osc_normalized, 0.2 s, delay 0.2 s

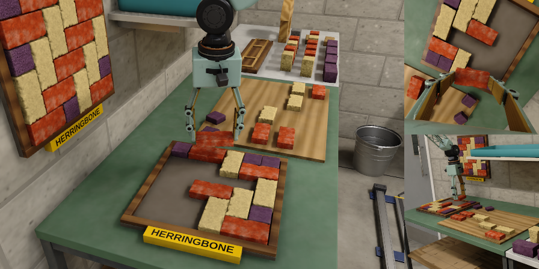R 856 29 113, 1 -8 -100, 94 35 -1, 105. Base. Camera 621 846 622, 27 -81 -52, -95 -32 1

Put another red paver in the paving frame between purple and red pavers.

[0.150, 0.082, -0.090, 0.001, -0.004, -0.157, -0.06, 0.000, 0.000, 0.000]
